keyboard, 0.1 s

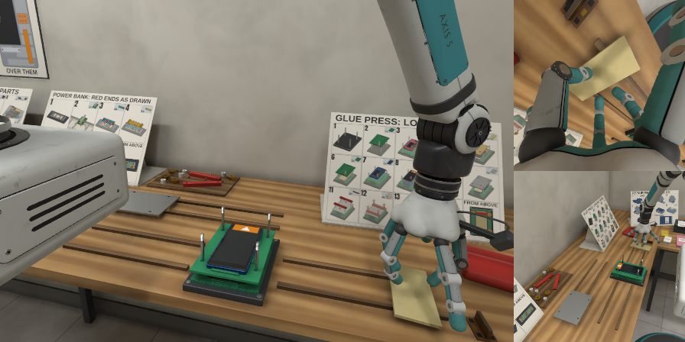R 280 314 418, 0 100 1, -94 0 34, 44, tips 0 -30 147, 112 -36 129, 18 25 146, -17 24 146, -113 -36 129. Base. Camera 361, 1 32 95, 100 -4 0

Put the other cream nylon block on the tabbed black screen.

> f1 z17 thumb 0 -3 0 middle 2 3 0 ring -2 3 0
